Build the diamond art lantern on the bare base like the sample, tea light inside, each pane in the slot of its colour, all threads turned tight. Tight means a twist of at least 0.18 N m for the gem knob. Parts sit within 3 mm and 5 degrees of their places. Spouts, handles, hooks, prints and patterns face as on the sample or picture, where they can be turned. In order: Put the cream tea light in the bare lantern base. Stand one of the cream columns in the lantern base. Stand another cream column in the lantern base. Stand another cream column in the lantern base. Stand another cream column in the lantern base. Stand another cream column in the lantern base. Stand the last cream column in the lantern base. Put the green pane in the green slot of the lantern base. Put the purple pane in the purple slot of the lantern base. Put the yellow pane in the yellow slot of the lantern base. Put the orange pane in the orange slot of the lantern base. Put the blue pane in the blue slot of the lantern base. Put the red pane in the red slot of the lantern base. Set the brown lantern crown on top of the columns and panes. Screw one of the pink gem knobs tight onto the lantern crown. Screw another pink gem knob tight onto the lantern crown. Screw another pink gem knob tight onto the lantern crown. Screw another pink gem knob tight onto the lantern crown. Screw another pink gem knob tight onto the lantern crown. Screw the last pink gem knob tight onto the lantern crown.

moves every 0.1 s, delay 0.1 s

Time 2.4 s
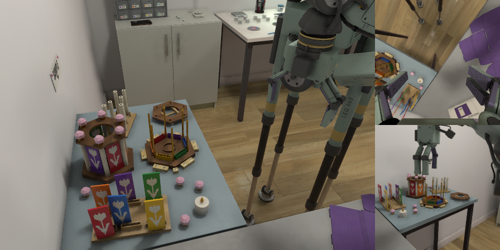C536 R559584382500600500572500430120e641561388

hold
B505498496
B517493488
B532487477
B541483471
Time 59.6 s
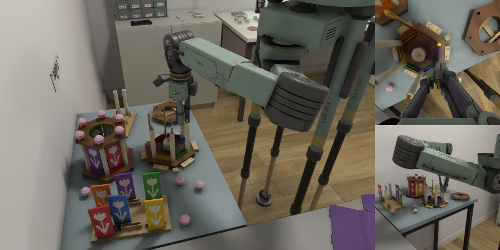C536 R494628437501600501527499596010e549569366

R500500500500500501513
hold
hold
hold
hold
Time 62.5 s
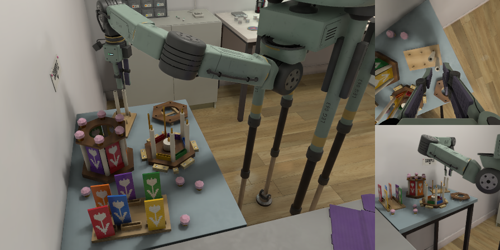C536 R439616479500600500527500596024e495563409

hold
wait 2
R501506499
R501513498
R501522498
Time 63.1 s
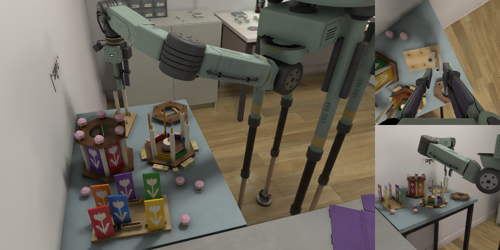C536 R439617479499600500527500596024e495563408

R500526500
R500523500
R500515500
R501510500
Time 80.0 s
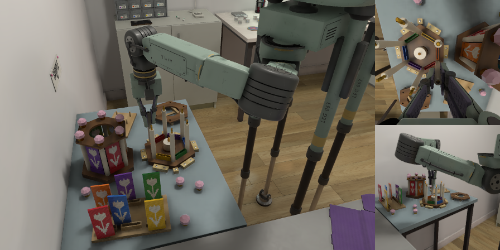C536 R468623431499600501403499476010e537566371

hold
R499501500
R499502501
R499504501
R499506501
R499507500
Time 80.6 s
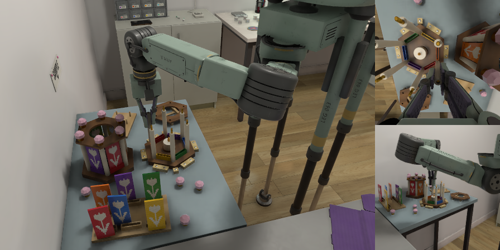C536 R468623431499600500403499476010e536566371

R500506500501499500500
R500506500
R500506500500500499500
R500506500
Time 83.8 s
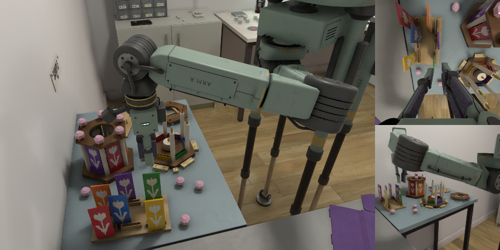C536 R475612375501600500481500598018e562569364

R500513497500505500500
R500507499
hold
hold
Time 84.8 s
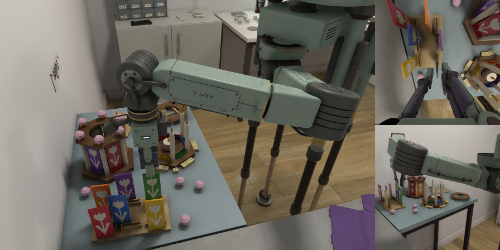C536 R475619374500600500485500599018e564573363

R500521500
R501515500
R500509500
R500506500499500500482
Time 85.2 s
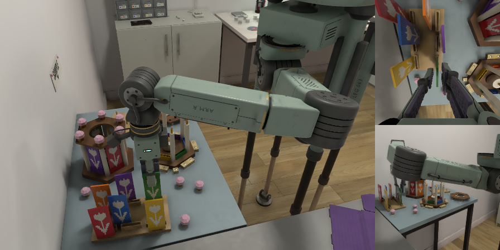C536 R475627374500600501484499599018e564577362

hold
R500500500500500500500
hold
hold
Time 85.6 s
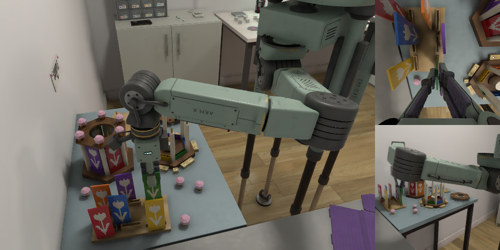C536 R475629374500600500483500599004e564577362

hold
hold
hold
hold
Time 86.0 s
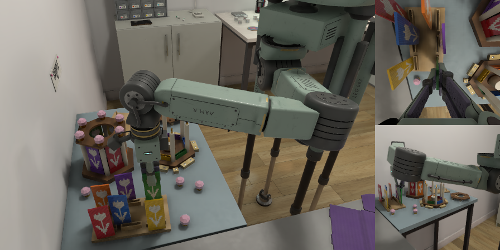C536 R475629374500600500483500599003e564577362

hold
R500492500
R501483501
R504469509500496500500
R507459518500491500500
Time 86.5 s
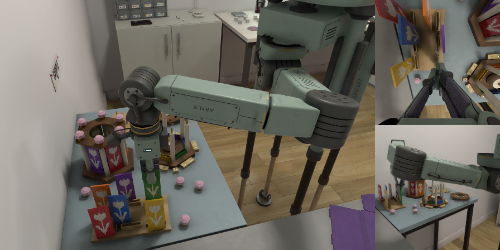C536 R475625374500600500483500599003e564576362

R511454530500486500500
R515455539500482499500
R518458545500480499500
R519463546501479499500
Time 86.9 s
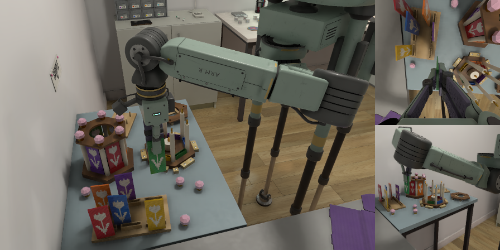C536 R479608385500600500466500594003e566564366

R519466547501479500500
R518470546501481499500e501480510
R516477542501485499500e495492505
R514485535501489499500e496494503
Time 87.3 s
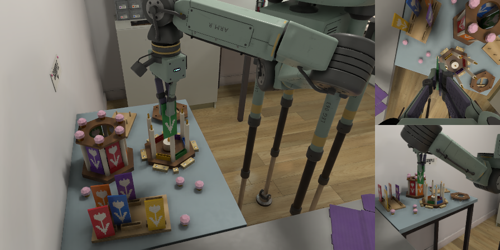C536 R487593404500600499441501580003e569552371

R510496526501493500500e498495503
R507504519501495500500e496504498
R504511511e492515492
R502513504500498500500e493515492
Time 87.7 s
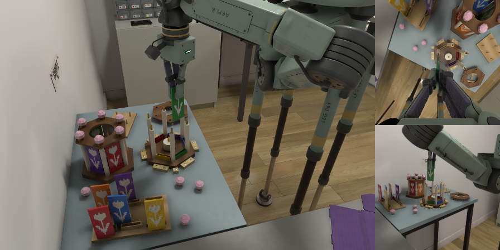C536 R492590416500600500431500573003e567551372

R500510501500499500500
hold
hold
hold
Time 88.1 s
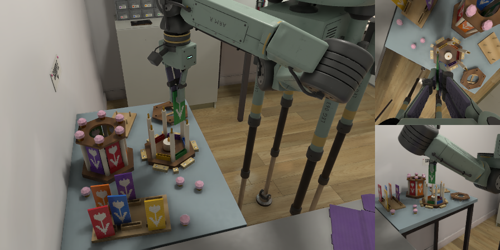C536 R492594417500600500430500572003e565555369

hold
R500508500
R499518500501500500500
R499533499
R500544500
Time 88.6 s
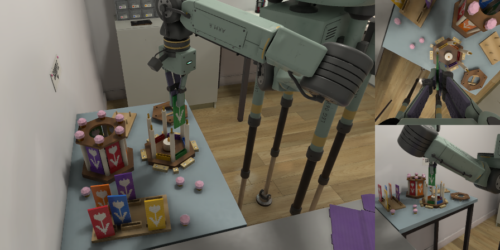C536 R492599417500600501430500572003e565556369

R501549500
R500544500
R500534500
R500521500
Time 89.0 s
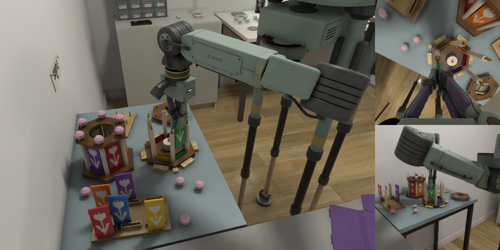C536 R492618417501600501430500572003e566564366

R500510500
hold
hold
hold
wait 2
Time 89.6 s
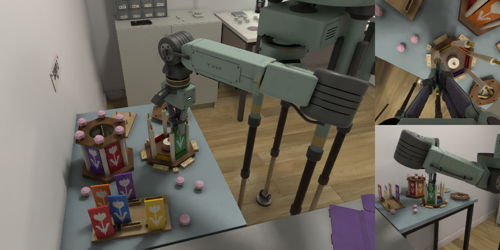C536 R492622417500600501430500572003e566566365

R500500500499500500500
R500502500
R501504500
R500506500
R500506500
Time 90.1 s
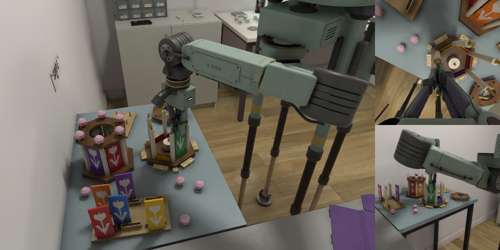C536 R492623417500600500430500572003e566566365

R500506500
R500506500
R500506500
R500505500
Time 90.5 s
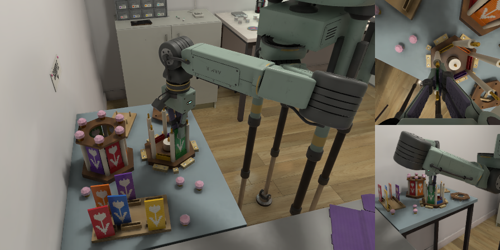C536 R492626417500600500430500572003e565567365

R500503500
hold
hold
R500500500500500500510
R500500500500500500507
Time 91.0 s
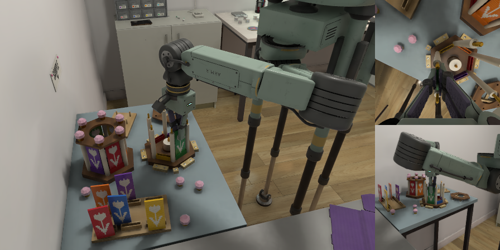C536 R492627417500600500430500572003e565568365

hold
hold
hold
R500494500e499501500
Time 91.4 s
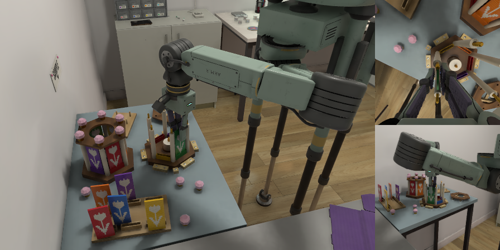C536 R492627417500600500430500572013e565568365

R500486500
R500473500
R500461500
R495458493500502499500
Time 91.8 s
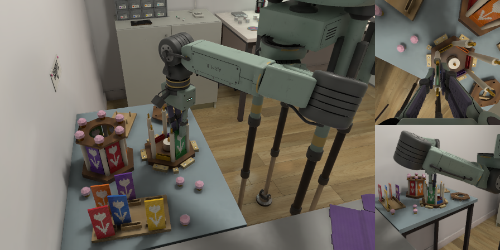C536 R492621417500600500430500572013e566566365

R487463482500505499505
R475474469500510500500
R466485458500514500500
R462495451500516500500
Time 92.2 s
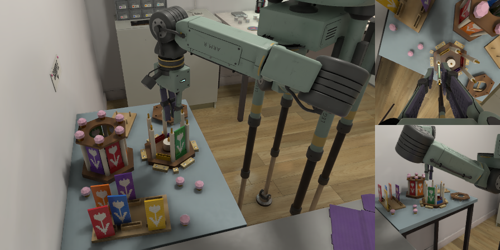C536 R487606410500600500436500576018e564562367

R462500450500517500500e477516497
R463504451499517500500
R465508454499517500500e481504502
R469511461499514501500e484497504
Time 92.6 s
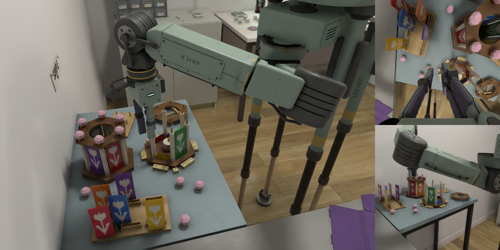C536 R472605390501600501455500589018e555567366

R474513466499511501500e485501503
R479516474499508501500
R485519480499506501500
R491520488499504501500
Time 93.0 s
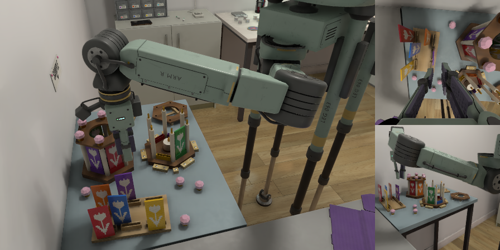C536 R461610376501600501470499596018e548568367

R496518494
R498513498499501500500
hold
hold
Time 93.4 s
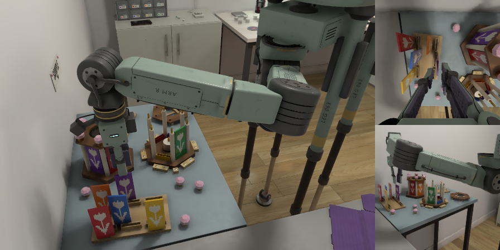C536 R458617373501600500474500597018e546572366

hold
hold
R500506501
R500512501501500501500
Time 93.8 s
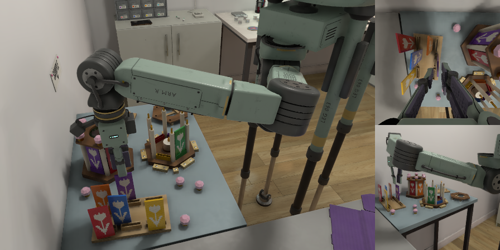C536 R458617373501600500474500597018e546572366

R500520500
R500523500
R500521500
R500514500
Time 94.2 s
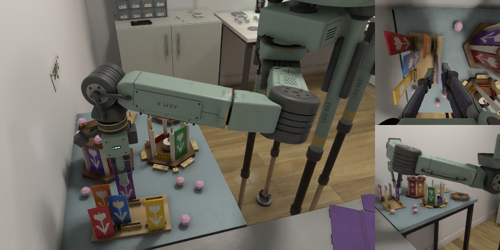C536 R458625373500600501474499597018e547575365

R500508500
R500505500500500500482
R500503500
hold
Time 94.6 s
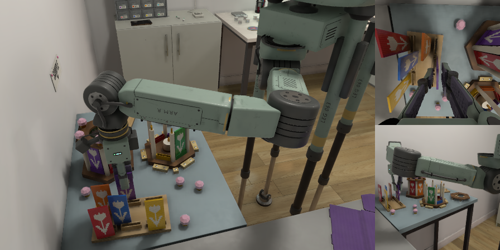C536 R458629373500600501474499597017e547577364

hold
hold
hold
hold
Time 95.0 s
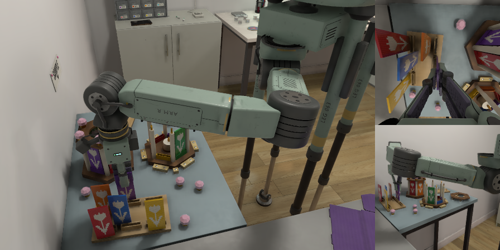C536 R458629373500600501474499597003e548578364

hold
hold
hold
R500491500
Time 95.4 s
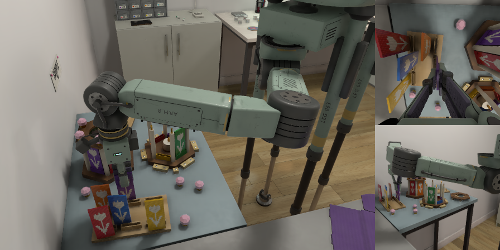C536 R458629373500600501474499597003e548578364

R500481501
R503468507500502500500
R507460516500504500500
R513455531500508500500
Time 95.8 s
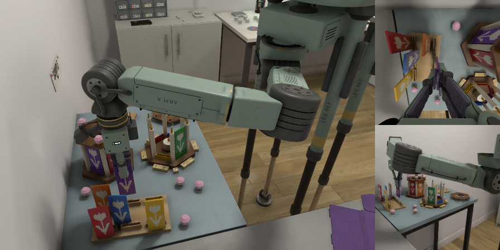C536 R459619375500600501476499597003e547574365

R518459543500510500500
R522464551500512499500
R524468554500513499500
R524471555501514499500
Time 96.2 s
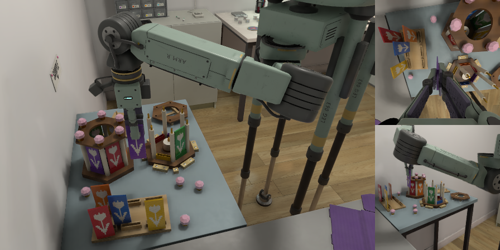C536 R466603393499600499490500600003e550565367

R524472557501515499500
R524474557501515499500e493488507
R524477556501514499500
R523481553501512499500
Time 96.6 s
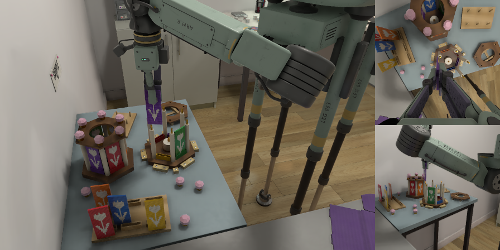C536 R476592416500600500512500599003e550558370

R520485548501510499500
R517492541501507499500
R514499533501505499500
R509507523501504500500
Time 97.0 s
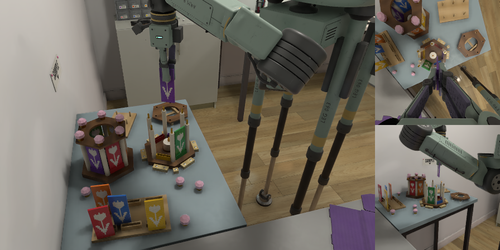C536 R484587434500600500524500597003e546552374

R506514514
R502518506501501500500
R501519502
R500512500
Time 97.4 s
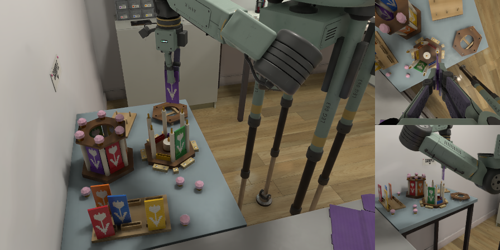C536 R486592440500600500527500596003e544553374

R500505500
hold
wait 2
R500508500
R500518499500500499500
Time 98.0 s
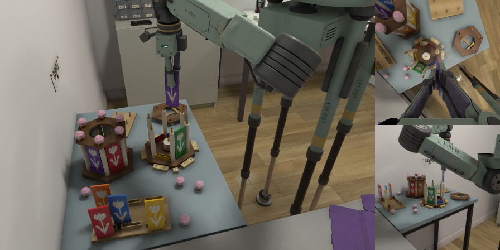C536 R486595440500600501527499596003e544554374

R500533499
R500543499
R500548500
R500545500e496520493
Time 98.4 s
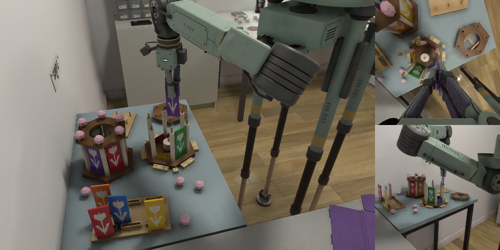C536 R486607440502600500527499596003e544559372

R500533500e496516495
R500522500
R500510500
R500503500
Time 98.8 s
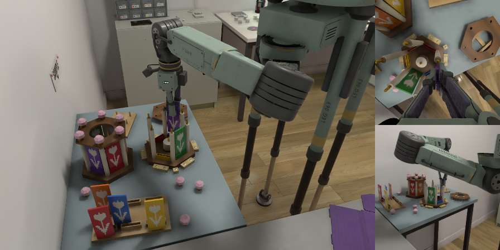C536 R486621440501600501527499596003e542565369

hold
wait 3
R500501500
R500502501
R500504501
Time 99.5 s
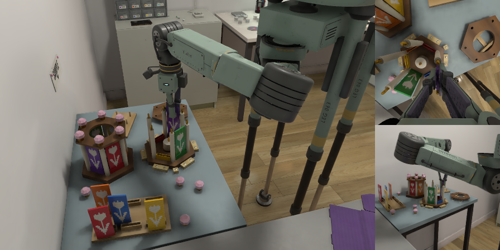C536 R486622440501600501527499596003e542566369

R500505500
R500506500500500501500
R500506500
R500506500
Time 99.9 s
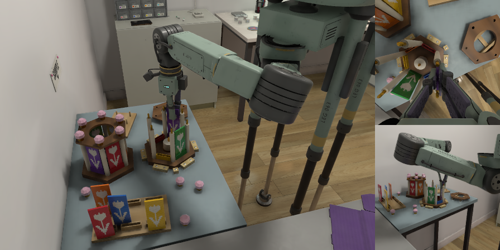C536 R486625440500600501527499596003e542566369

R500506500
R500505500
R500503500
hold
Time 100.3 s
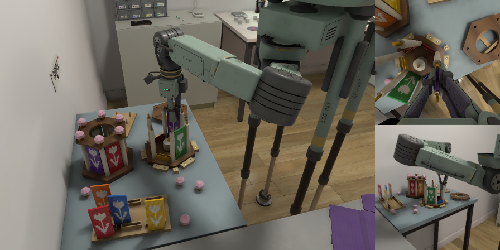C536 R486627440500600501527499596003e542567369

hold
R500500500500500500510
R500500500500500500507
hold
